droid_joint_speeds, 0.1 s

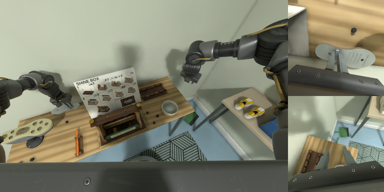R joints 102 26 -124 91 -69 -19 16, 637 -320 1045, 38 -32 -87, -64 -77 1, 42. L joints 77 49 -115 54 -57 12 118, 536 565 881, 0 0 -100, -29 96 0, 10. Torso joints 864. Base. Camera 125 0 1556, 60 -1 -80, -1 -100 0

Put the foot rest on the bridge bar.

[-0.03, 0.00, -0.01, -0.02, 0.03, -0.02, -0.01, 0.62, 0.59, 0.45, -0.30, 1.27, -0.12, -0.35, -0.28, 1.00, 0.016, 0.000, 0.000, 0.00]
